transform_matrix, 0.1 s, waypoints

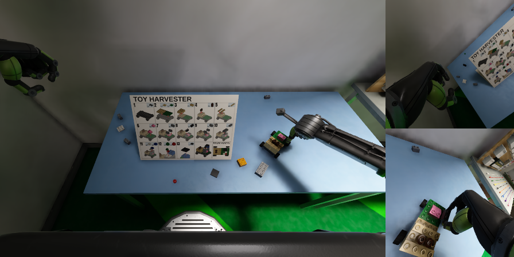R 473 -450 823, 1 -1 -100, 65 -76 1, 16, tips 15 23 124, 15 64 125, 7 45 63, -10 43 56, -22 42 51. L 402 359 1168, -1 -1 -100, -99 17 0, 12, tips 17 -28 106, 17 -66 107, 6 -44 74, -10 -40 66, -21 -39 59. Base. Head 0 54. Camera 95 0 1418, 59 0 -81, 0 -100 0
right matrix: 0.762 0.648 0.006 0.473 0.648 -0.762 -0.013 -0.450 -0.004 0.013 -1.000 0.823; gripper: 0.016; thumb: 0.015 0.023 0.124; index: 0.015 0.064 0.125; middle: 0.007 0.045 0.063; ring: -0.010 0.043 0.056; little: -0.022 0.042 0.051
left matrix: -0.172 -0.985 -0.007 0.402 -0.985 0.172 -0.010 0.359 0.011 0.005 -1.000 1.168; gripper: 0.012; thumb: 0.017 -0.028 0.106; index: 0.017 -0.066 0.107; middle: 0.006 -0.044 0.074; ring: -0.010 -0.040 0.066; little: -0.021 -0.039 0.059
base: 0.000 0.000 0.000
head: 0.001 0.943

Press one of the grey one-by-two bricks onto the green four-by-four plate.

right matrix: 0.767 0.641 -0.013 0.474 0.641 -0.767 -0.004 -0.448 -0.012 -0.005 -1.000 0.820; gripper: 0.001; thumb: 0.017 0.039 0.121; index: 0.018 0.049 0.121; ring: -0.010 0.044 0.055; little: -0.021 0.042 0.051
left matrix: -0.173 -0.985 -0.008 0.402 -0.985 0.173 -0.009 0.359 0.010 0.006 -1.000 1.168; gripper: 0.013; thumb: 0.018 -0.028 0.106; middle: 0.006 -0.044 0.075
head: 0.005 0.939
